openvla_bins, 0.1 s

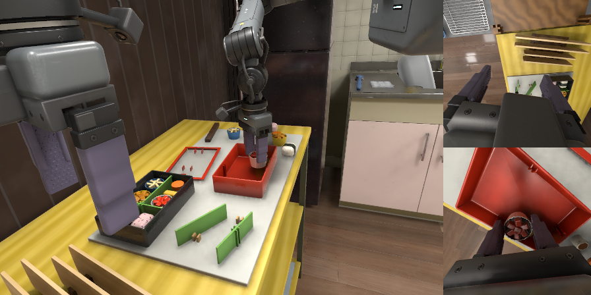R 95 17 780, 8 91 41, -42 -34 84, 51. L -120 40 247, 8 91 41, -78 -20 59, 94. Base. Camera 1279, -8 -91 -41

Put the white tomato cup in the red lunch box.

128 134 130 128 128 128 134 128 128 128 128 128 128 255 128 128 128
